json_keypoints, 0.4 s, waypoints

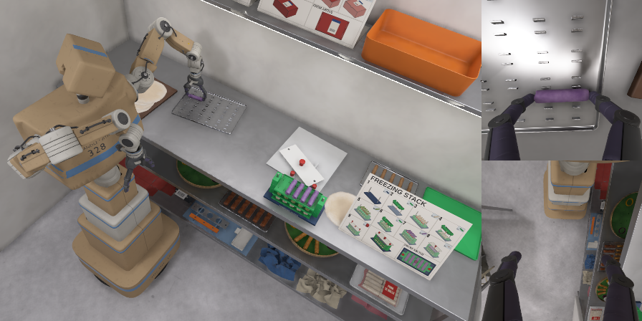R 283 -34 242, 0 0 -100, 0 100 0, 126, tips 0 -74 146, 0 74 147. L 26 670 26, 0 0 -100, -98 -18 0, 86, tips 0 51 146, 0 -51 147. Base. Camera 973 -579 1414, -27 56 -78, 84 53 9
{"right": {"points": [283.6, -33.6, 361.7, 283.2, -107.0, 241.9, 283.3, 39.1, 241.6], "thumb": [0.0, -74.4, 146.1], "index": [0.0, 73.7, 146.7]}, "left": {"points": [26.3, 669.9, 145.8, -25.8, 660.2, 25.8, 78.7, 678.8, 25.9], "thumb": [0.0, 51.4, 145.9], "index": [0.0, -51.5, 146.5]}, "base": [0.0, 0.0, 0.000]}

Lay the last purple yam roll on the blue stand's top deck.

{"right": {"points": [283.6, -33.5, 361.7, 283.3, -106.9, 242.0, 283.4, 39.2, 241.5]}, "left": {"points": [26.4, 669.2, 149.2, -17.1, 661.1, 29.2, 70.2, 676.6, 29.2], "thumb": [0.0, 46.3, 146.0], "index": [0.0, -41.5, 146.5]}}
